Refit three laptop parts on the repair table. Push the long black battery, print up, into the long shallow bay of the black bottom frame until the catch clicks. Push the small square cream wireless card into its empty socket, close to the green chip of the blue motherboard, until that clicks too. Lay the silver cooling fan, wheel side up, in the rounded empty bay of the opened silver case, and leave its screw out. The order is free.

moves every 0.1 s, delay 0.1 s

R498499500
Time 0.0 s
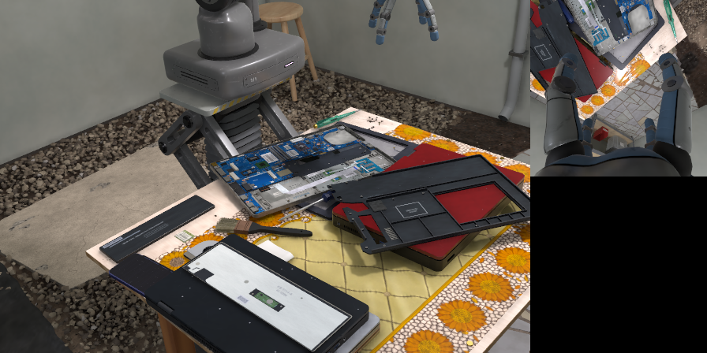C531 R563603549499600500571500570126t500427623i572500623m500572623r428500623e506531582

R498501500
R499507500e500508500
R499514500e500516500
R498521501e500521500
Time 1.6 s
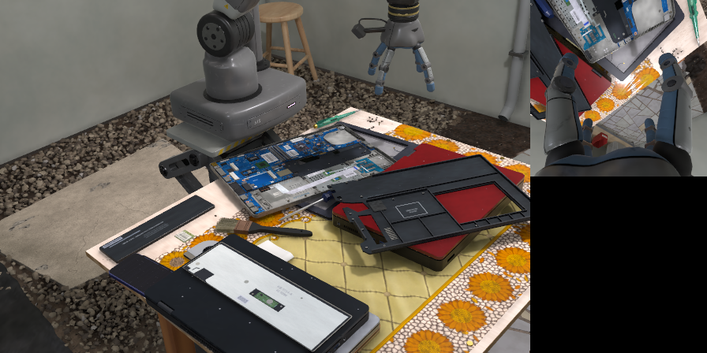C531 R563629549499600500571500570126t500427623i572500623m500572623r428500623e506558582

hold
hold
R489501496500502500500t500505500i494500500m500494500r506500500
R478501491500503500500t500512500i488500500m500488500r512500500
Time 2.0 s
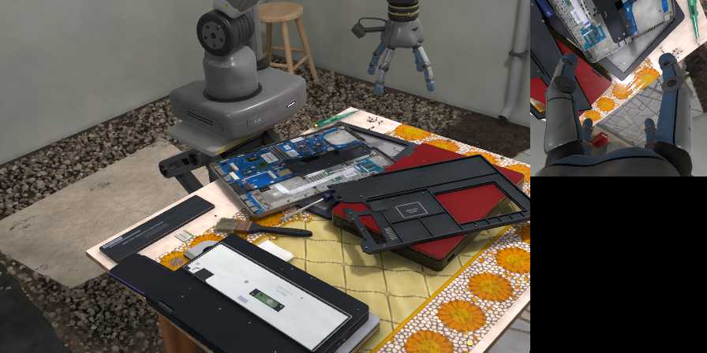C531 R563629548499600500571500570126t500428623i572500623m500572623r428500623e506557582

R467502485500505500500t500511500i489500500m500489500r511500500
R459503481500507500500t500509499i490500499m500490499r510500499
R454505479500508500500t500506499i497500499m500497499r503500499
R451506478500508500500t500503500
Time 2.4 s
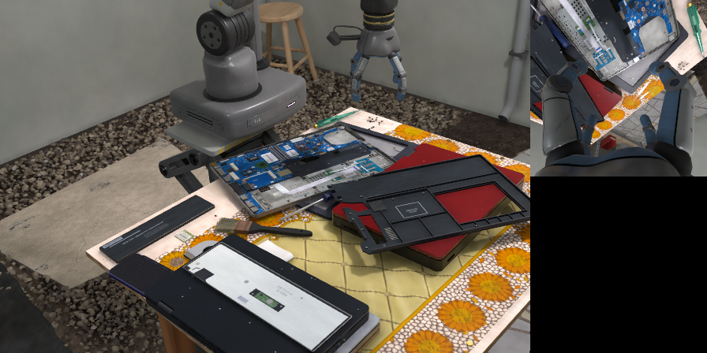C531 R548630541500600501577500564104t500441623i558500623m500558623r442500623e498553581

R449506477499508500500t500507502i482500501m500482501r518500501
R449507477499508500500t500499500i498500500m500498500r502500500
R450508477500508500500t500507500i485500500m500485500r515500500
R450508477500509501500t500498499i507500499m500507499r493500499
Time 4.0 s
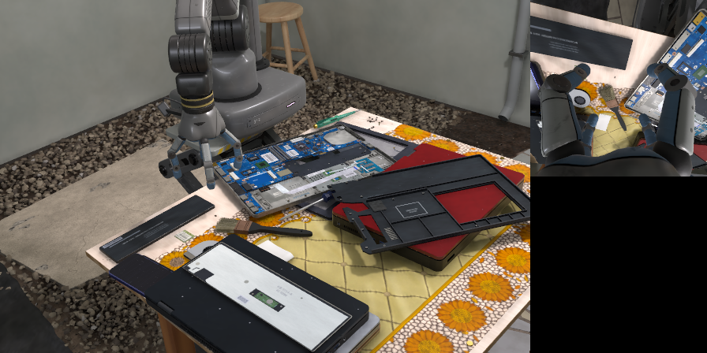C531 R462649500500600500598500518099t500444623i556500623m500556623r444500623e468558560

R452513478500508500500
R453514479499508501500
R458513482499507501500
R465511485499506500500
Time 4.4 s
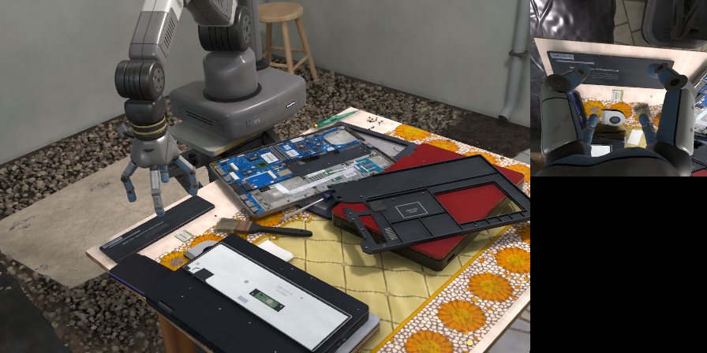C531 R441655490500600500600500506099t500444623i556500623m500556623r444500623e458569550

R475508489499505500500
R484505493
R492501496500501501500
hold
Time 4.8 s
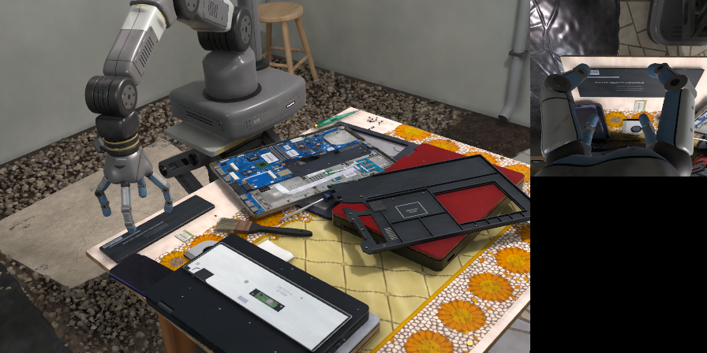C531 R431658485501600500600499500099t500444623i556500623m500556623r444500623e452578546

R500499501
R500499501
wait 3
R501498501
hold
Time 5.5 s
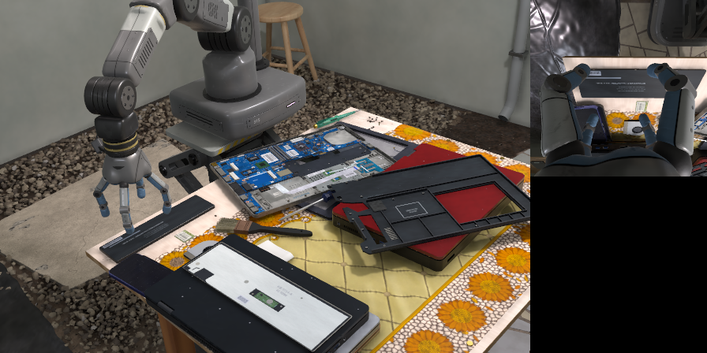C531 R431658485500600500600500500099t500444623i556500623m500556623r444500623e452578545

R500498501
hold
hold
R503506501
R505514501
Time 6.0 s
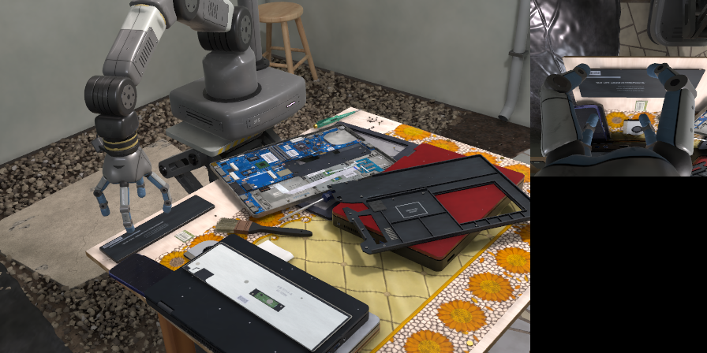C531 R431658485500600500600500500099t500444623i556500623m500556623r444500623e452578545

R506517502
R505516502
R503515501
R501513501
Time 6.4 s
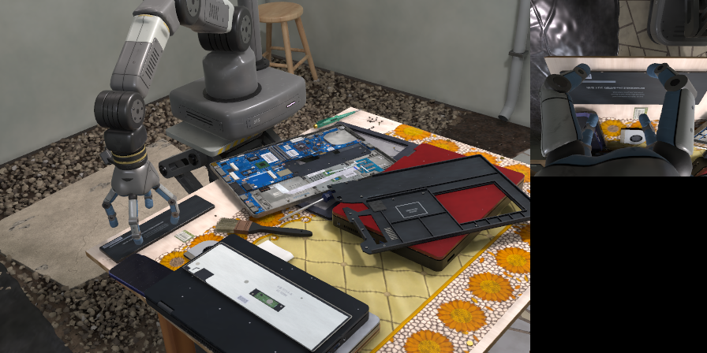C531 R434666485500600500600500500099t500444623i556500623m500556623r444500623e453580544

R500511501
R499509501
R499505500
R500501501500501500500
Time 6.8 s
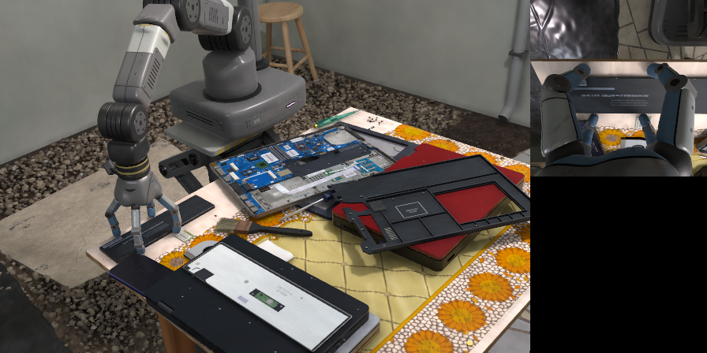C531 R434671485500600500600500500099t500444623i556500623m500556623r444500623e453582543

hold
hold
Rt500508500i494500500m500494500r506500500
hold
Rt500506500
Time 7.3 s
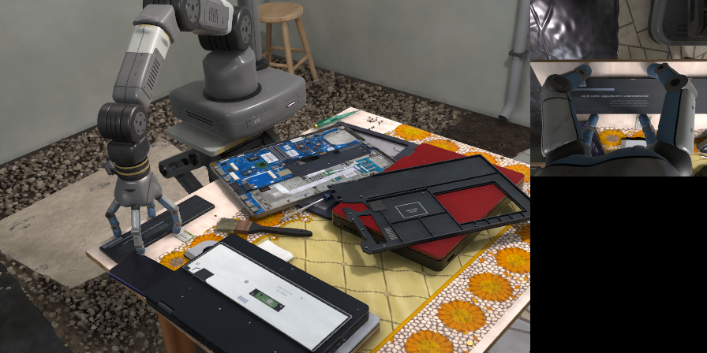C531 R434671485500600500600500499094t500448623i555500623m500555623r445500623e452583543

Rt500496500i494500500m500494500r501500500
Ri494500501m500494501
Ri494500501m500499501
Rt500504500i491500500m500491500r509500500
Rt500516500i477500498m500477498r523500499
Rt500525497i465500493m500464493r535500494
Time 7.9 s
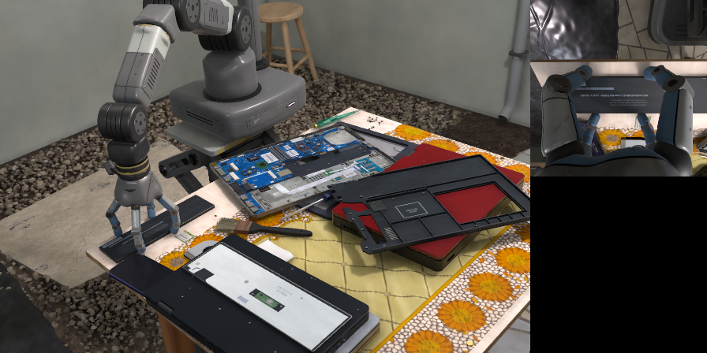C531 R434671485500600500600500499089t500448623i550500623m500551623r449500623e452583543

Rt500524496i462500491m500463491r536500492
hold
Rt500518497i467500492m500468492r530500493
Rt500519496i466500491m500467491r532500492
hold
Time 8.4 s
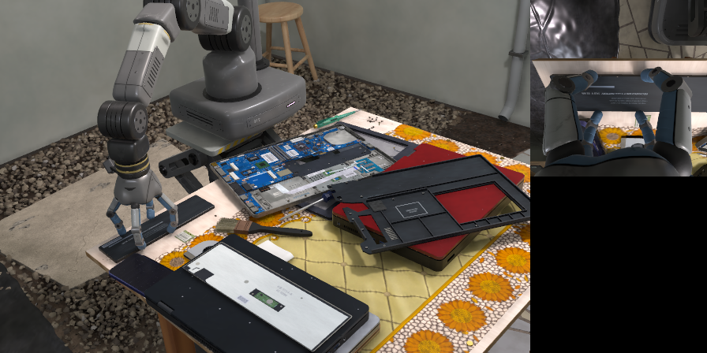C531 R434670485500600500600500499078t500455623i547500623m500546623r454500623e453582543

hold
R500497501
R500490501
R500483500
R500480500
R500482501
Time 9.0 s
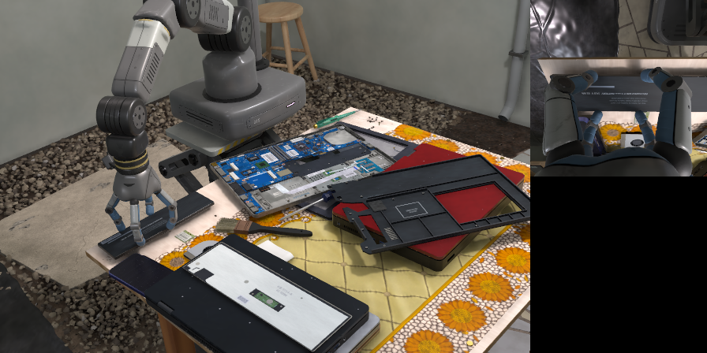C531 R434667485500600500600500499078t500455623i547500623m500546623r454500623e453580544

R499484501
hold
R500496500
hold
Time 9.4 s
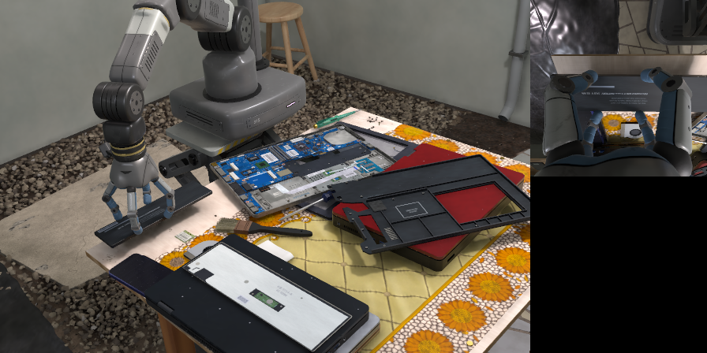C531 R434661485500600500600500499078t500455623i547500623m500546623r454500623e453578545

R500498501
R502497502
R510496503500501499500
R522494503500503499500
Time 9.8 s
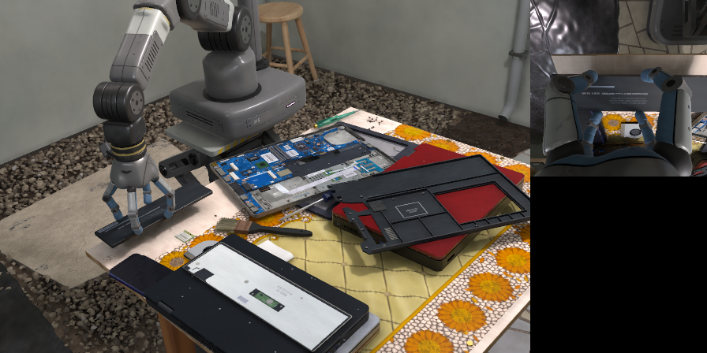C531 R434661485500600500600500499078t500455623i547500623m500546623r454500623e453578545

R535492505500504500500
R545490507500505500500
R551490508500506500500
R554491509500507499500
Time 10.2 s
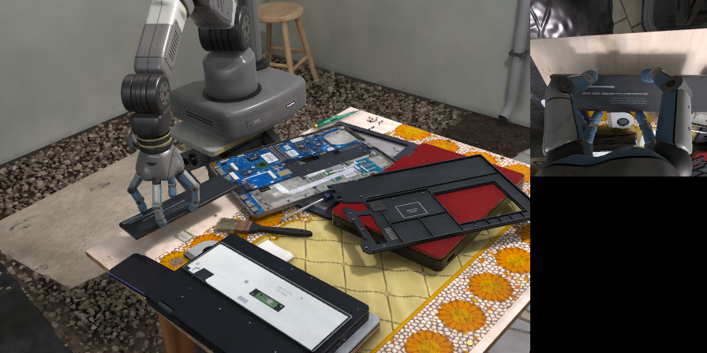C531 R448658487500600500600500493078t500455623i547500623m500546623r454500623e461572548

R555492509500507499500
R555492509500507499500
R555492508501507499500
R555493508501507499500
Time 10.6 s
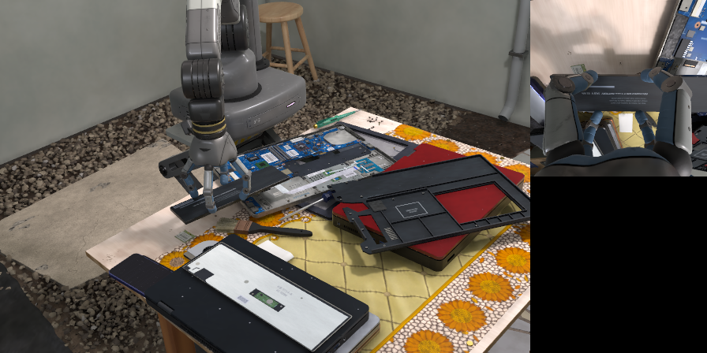C531 R473656491500600499598500482078t500455623i547500623m500546623r454500623e472566551

R555494509500506499500
R555495509500506499500
R555495509500507499500
R555496508500507500500
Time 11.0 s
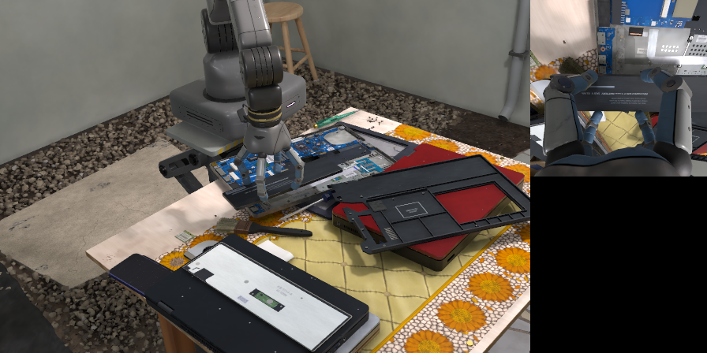C531 R497654495500600500596500472078t500455623i547500623m500546623r454500623e483565554

R555496508500507499500
R555497508500507499500
R554497509501507499500
R554498509500507499500
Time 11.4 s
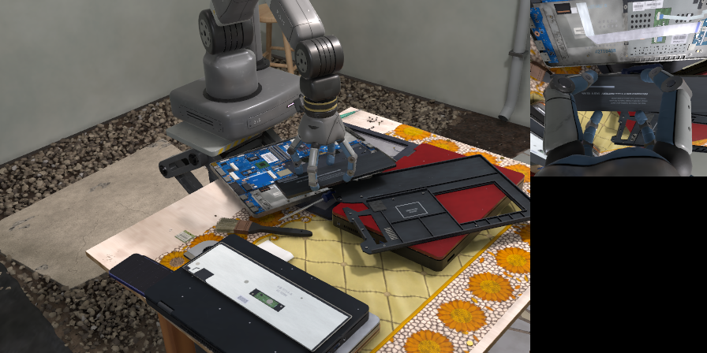C531 R522653499500600500592500462078t500455623i547500623m500546623r454500623e494568555

R555499508500507499500
R554499508500506499500
R548500507500506499500
R541500506500505499500
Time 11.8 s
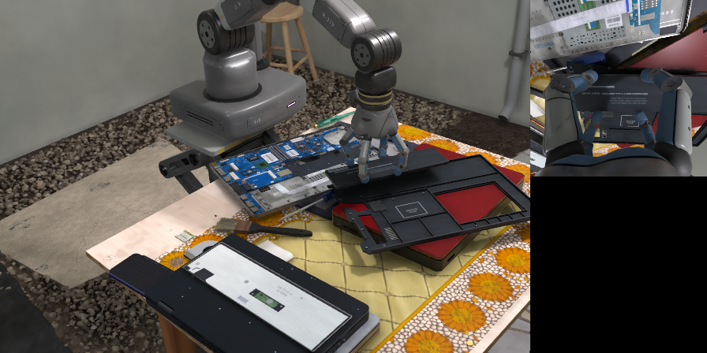C531 R546653503500600500588500452078t500455623i547500623m500546623r454500623e507577555

R529500505500503499500
R518500503500502499500
R508499501
R502498501
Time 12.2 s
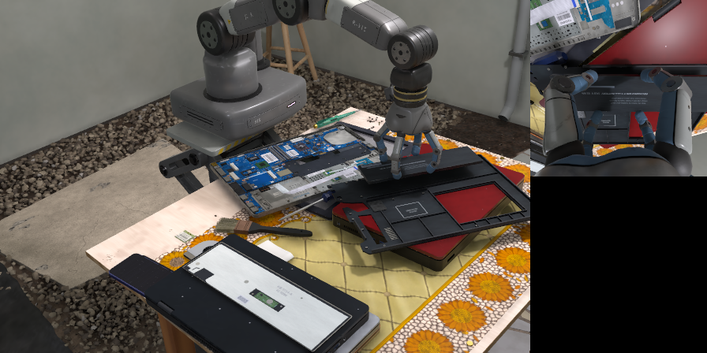C531 R560654505500600500585501447078t500455623i547500623m500546623r454500623e514587555

hold
hold
hold
hold
hold
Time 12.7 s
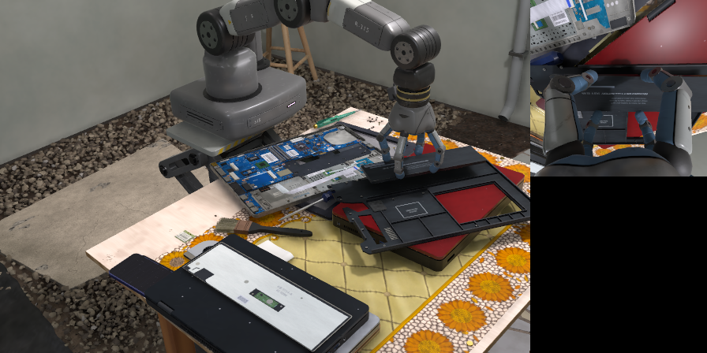C531 R561654506500600500585500447078t500455623i547500623m500546623r454500623e515587555

R498498499
hold
hold
hold
R496503499
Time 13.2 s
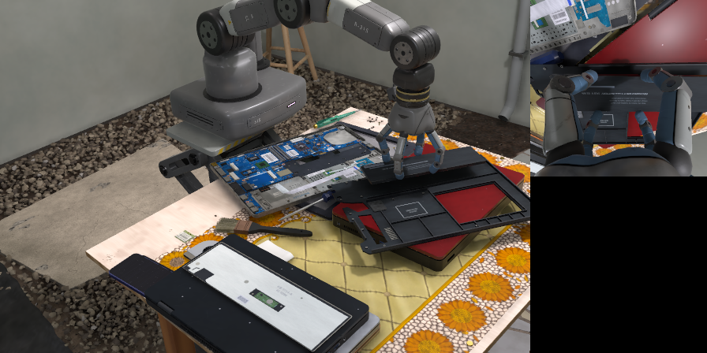C531 R561654505500600500585500447078t500455623i547500623m500546623r454500623e515588555

R494509498
R494510498
R496508499
R498506500
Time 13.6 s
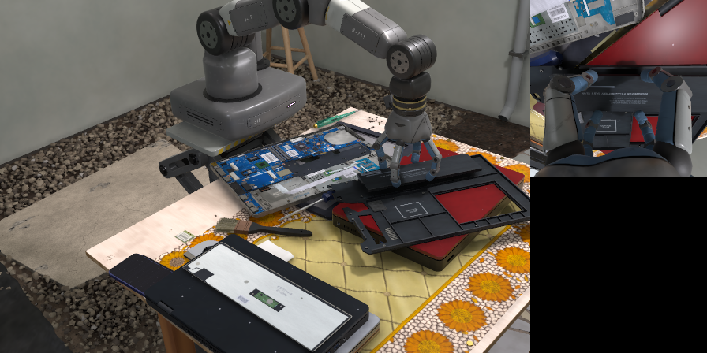C531 R559658504500600500585500447078t500455623i547500623m500546623r454500623e514588554

R499505500
R499502500
hold
hold
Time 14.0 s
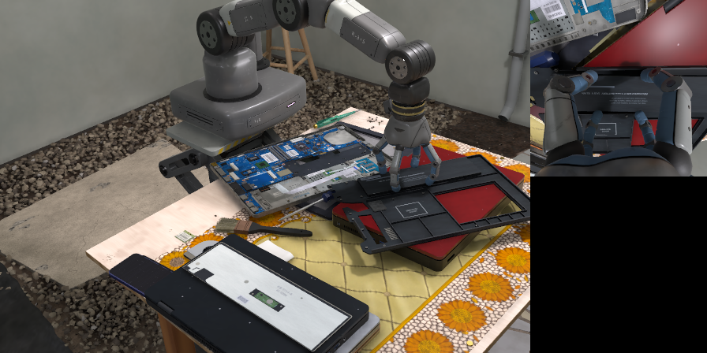C531 R559660504501600500585499447078t500455623i547500623m500546623r454500623e514589554

R499501501t500517497i469500493m500470493r529500493
Rt500508499i482500498m500483498r516500498
Rt500498500i498500500m500498500r501500500
Rt500495500i503500500m500504500r495500500
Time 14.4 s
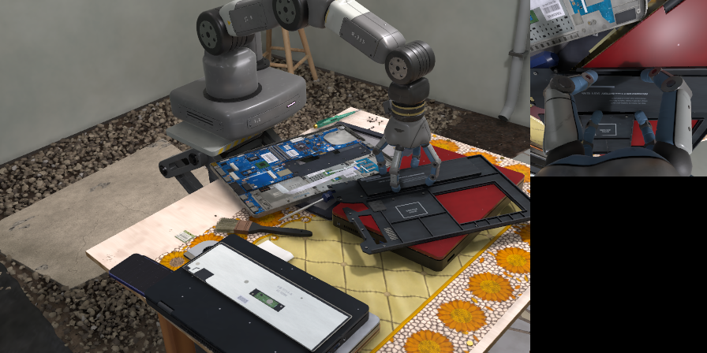C531 R559660504501600500585499447078t500455623i547500623m500546623r454500623e514589554

Rt500494500i504500500m500505500r494500500
Ri504500500m500506500r494500500
Rt500496500i504500500r495500500
Rm500501500r499500500
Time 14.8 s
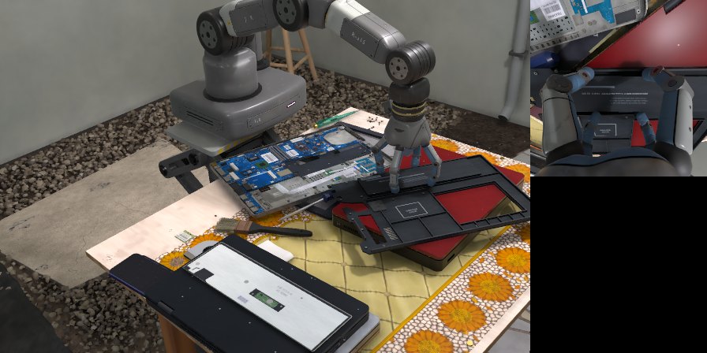C531 R559660504500600500585500447089t500449623i550500623m500551623r449500623e514589554

Rt500500501
Rt500502500m500499500r501500500
Rt500502500
Ri502500501
Rt500501500
R499497500t500512500i488500501m500488500r512500500
R499493500i488500500
R501492501m500488500r512500500
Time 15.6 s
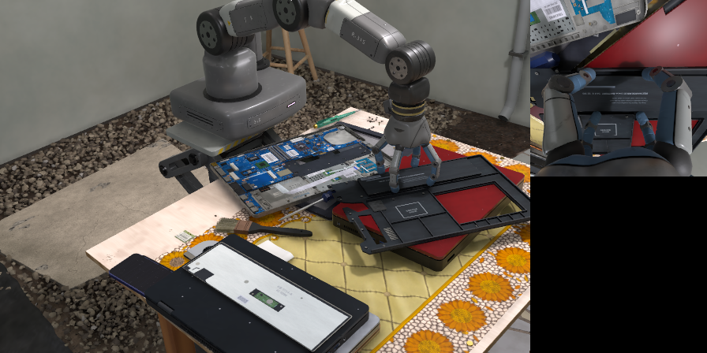C531 R559660504500600501585500447078t500454623i547500624m500547623r454500623e514589554

R505494502499499500500t500507499i489500498m500488499r512500499
R505497502499498500500t500526493i463500488m500462488r537500488
R502497501t500541482i445500470m500445470r555500470
Rt500546478i440500463m500440462r560500462
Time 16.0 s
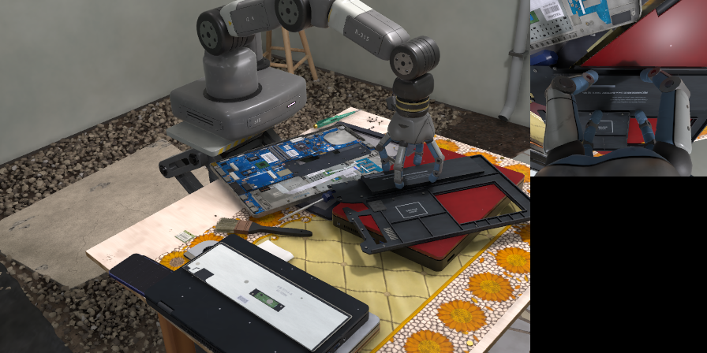C531 R561659505500600500586500449077t500455623i547500624m500546624r454500624e515589554

hold
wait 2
R499502500
R499505500
R499505500
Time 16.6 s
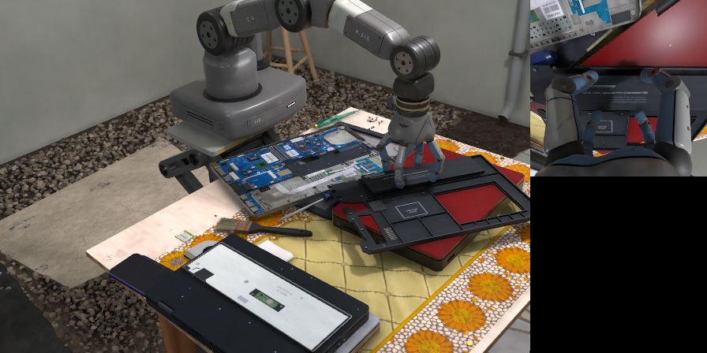C531 R561659505500600499586500449077t500455623i546500624m500546624r454500624e515590554

R498504501
R499505501500500500500
R499507501
R499509501
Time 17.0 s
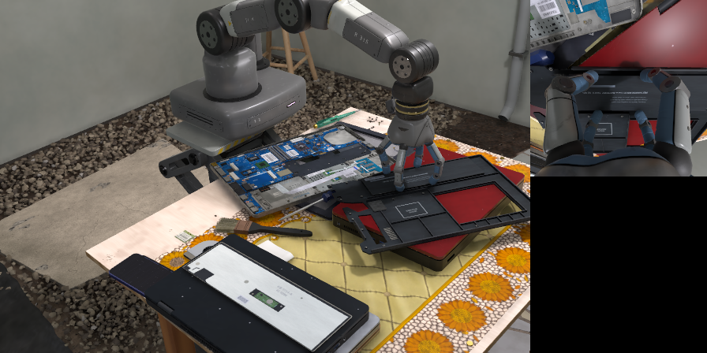C531 R561660504501600500586499449077t500455623i546500624m500546624r454500624e515590554

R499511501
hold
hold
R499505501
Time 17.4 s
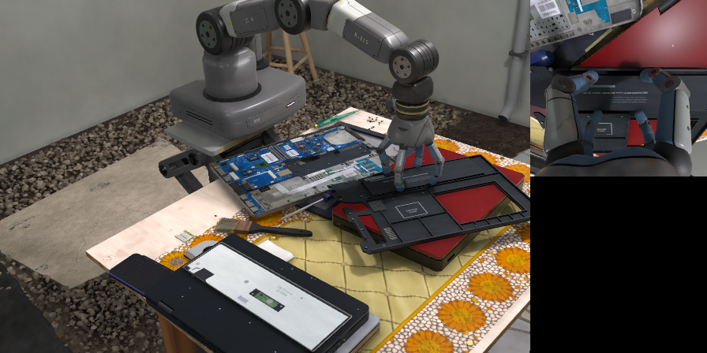C531 R561660504501600500586499449077t500455623i546500624m500546624r454500624e515591554

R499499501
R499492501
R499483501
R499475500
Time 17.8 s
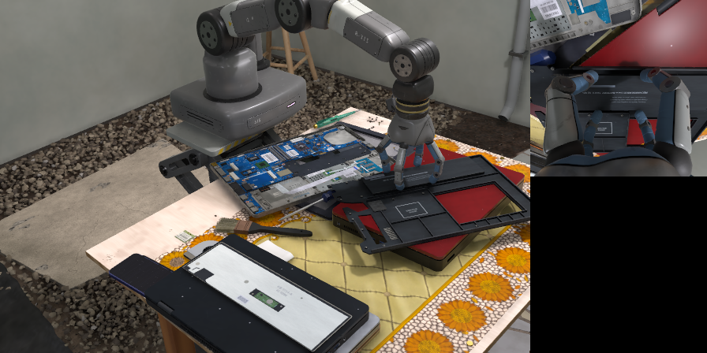C531 R561658505500600500586500449077t500455623i546500624m500546624r454500624e515590554

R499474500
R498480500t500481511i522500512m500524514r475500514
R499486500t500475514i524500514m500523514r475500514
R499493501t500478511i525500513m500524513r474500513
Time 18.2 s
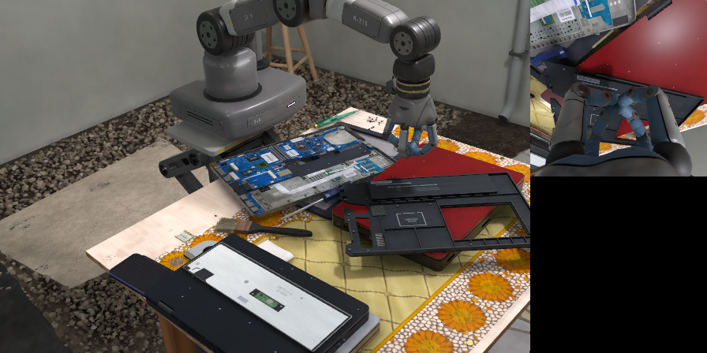C531 R561649505500600500586499449015t500484617i512500615m500512615r489500615e514587555

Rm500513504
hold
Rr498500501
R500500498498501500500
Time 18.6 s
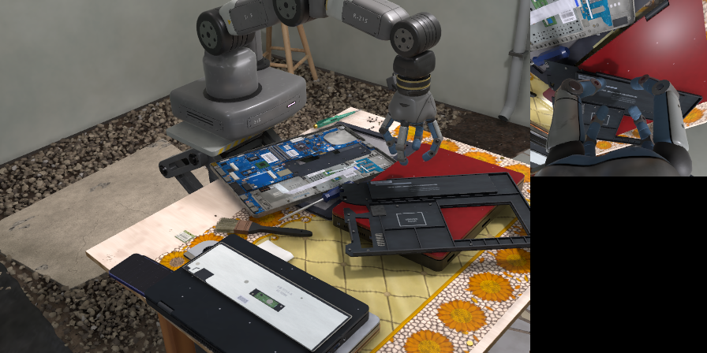C531 R561648505500600500586499449049t500468623i531500623m500531623r469500623e514587555

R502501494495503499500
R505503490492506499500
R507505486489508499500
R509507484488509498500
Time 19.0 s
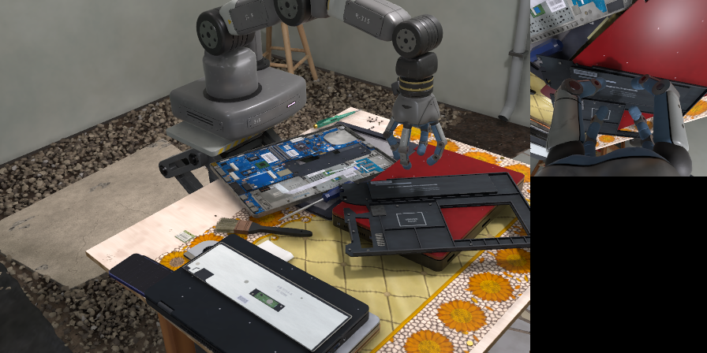C531 R563649501501600491582494444049t500468623i532500623m500531623r468500623e515587556

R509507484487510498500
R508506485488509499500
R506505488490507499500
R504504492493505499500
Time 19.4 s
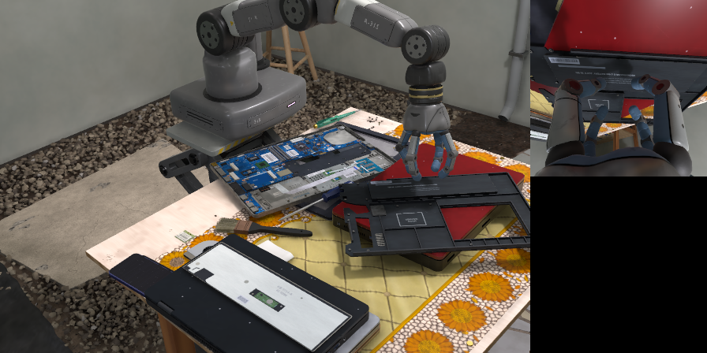C531 R567653494500596473574482435049t500468623i532500623m500531623r468500623e518590557

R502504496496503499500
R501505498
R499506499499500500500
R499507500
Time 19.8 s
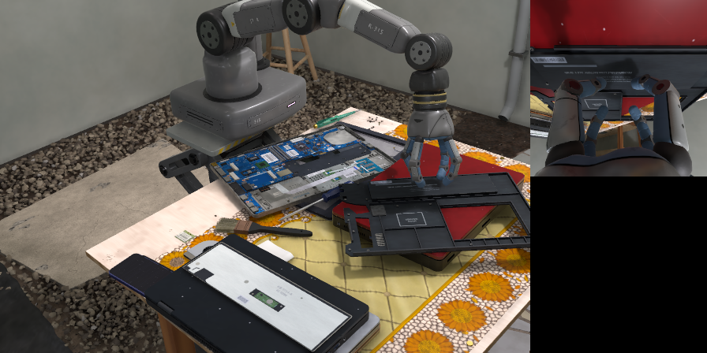C531 R568655492500595468571477433049t500468623i532500623m500531623r468500623e519592557

R499507500
R498504500
hold
hold
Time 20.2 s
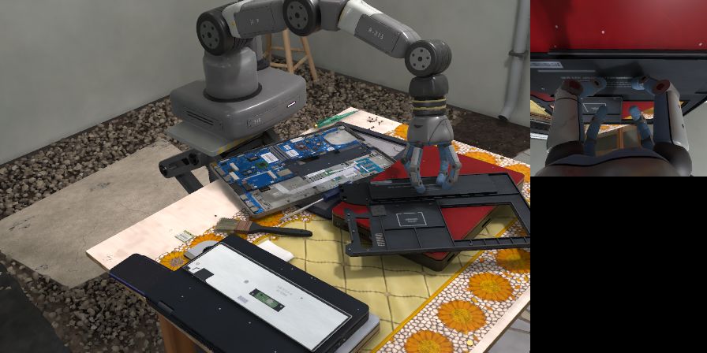C531 R568658492500594467571477434049t500469623i532500623m500531623r468500623e519593557

R499500500
R499501500
R500501500t500499501
R501501500
R503501500
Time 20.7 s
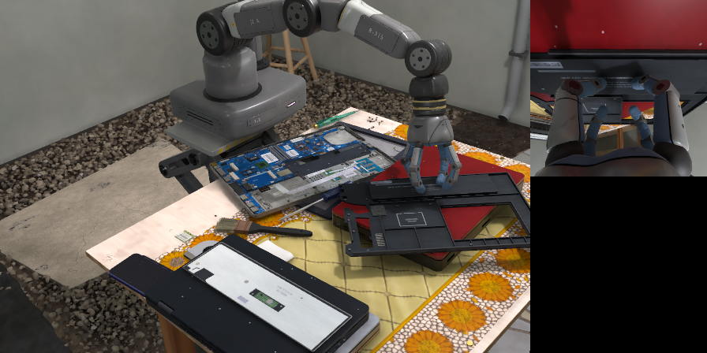C531 R568658492500595467571477433049t500469623i532500623m500531623r468500623e519593557

R503501500
hold
hold
R501502500
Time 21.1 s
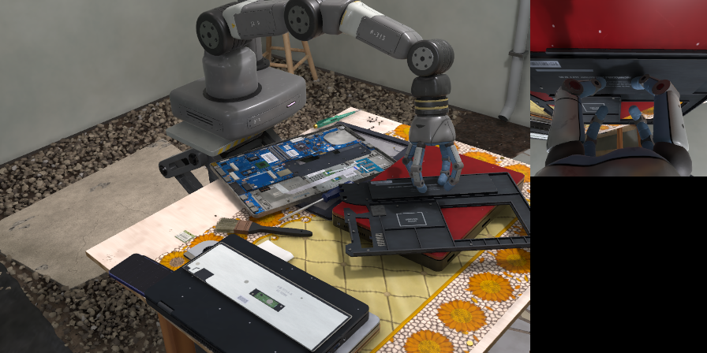C531 R569658492500595468571477434050t500468623i532500623m500531623r468500623e520595557

R501502500499500499500
R502502501498500499500
R504502500
R505502500498501499500
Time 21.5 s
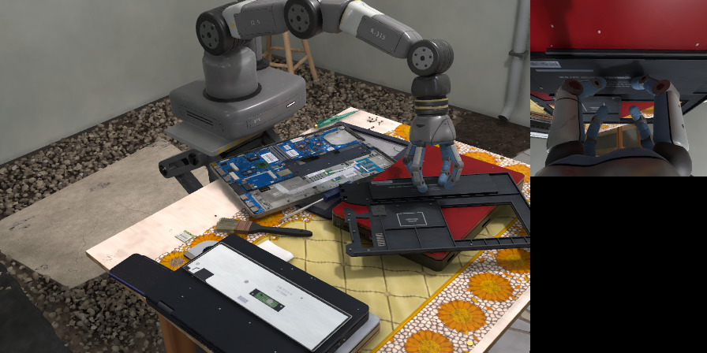C531 R569658492500594466571476434049t500468623i532500623m500531623r468500623e520594557

R505502500
R503502500498500499500
hold
hold
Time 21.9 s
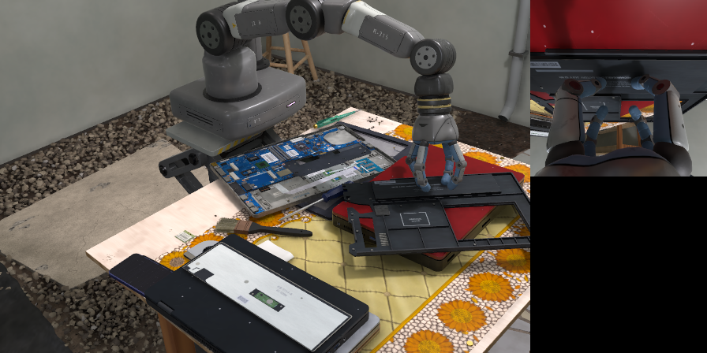C531 R570658492500593464571475434049t500468623i532500623m500531623r468500623e521595557

R500504500
R499505500
R499506500
hold
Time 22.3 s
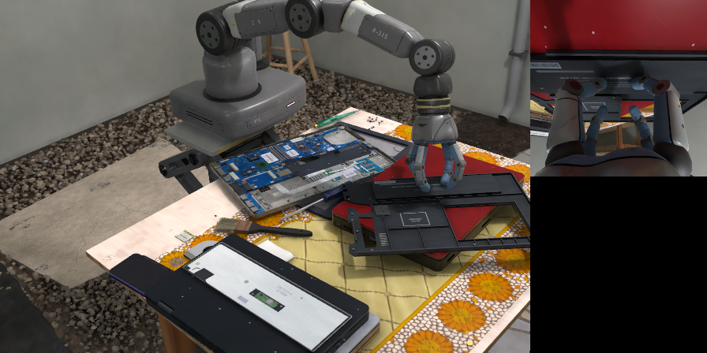C531 R570658492500593464571475434048t500469623i531500623m500531623r468500623e520594558

R500507499500500500500
R500508499
Rt500497501
hold
R500508499
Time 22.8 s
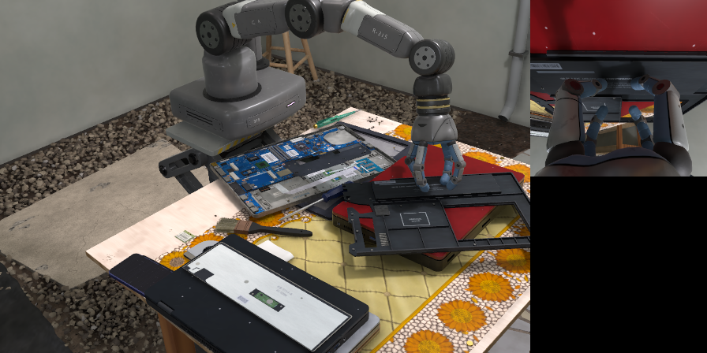C531 R570658492500593464571475434048t500470622i531500623m500531623r468500623e520594558

hold
Rt500496502i502500501
R500506500
R500504501t500495502
R499504503
R498504507t500494502
R497504511501500500500i503500501
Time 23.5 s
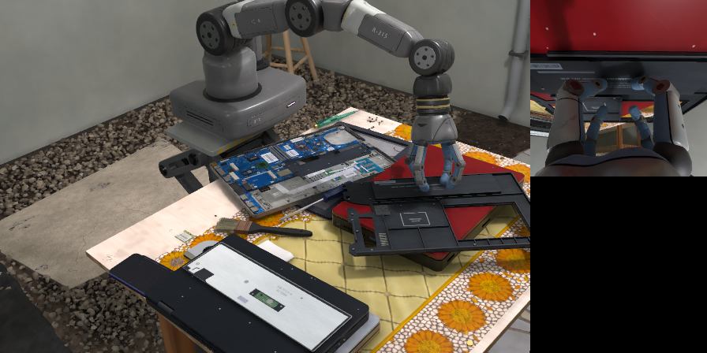C531 R570658492500593464571475434047t500470623i531500623m500531623r468500623e520593558

R496504514502500500500t500492502
R495504515
R495504515501500500500t500491502i504500501
R495504515502500500500t500490502
